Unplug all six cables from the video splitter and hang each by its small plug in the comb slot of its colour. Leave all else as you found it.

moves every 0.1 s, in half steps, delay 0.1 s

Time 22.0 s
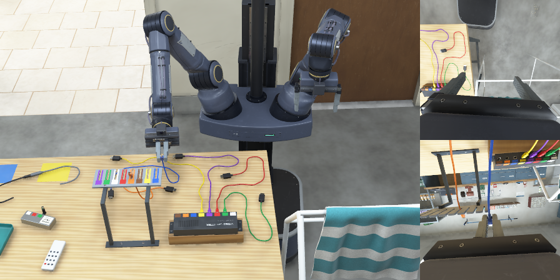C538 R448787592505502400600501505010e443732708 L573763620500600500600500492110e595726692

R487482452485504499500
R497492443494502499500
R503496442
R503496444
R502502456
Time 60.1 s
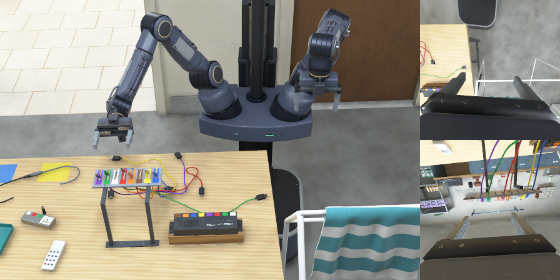C538 R409783604503496400600500503102e441732709 L573763620500600500600500492110e595726692

hold
R500498502
hold
hold
hold
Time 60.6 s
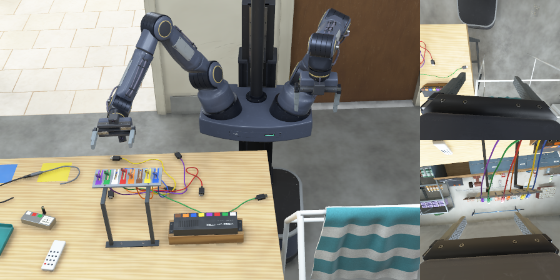C538 R409783604503496400600500503110e442732709 L573763620500600500600500492110e595726692

hold
hold
hold
hold
hold
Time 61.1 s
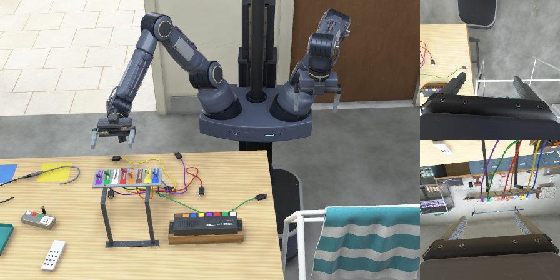C538 R409783604503496400600500503110e442732709 L573763620500600500600500492110e595726692

done
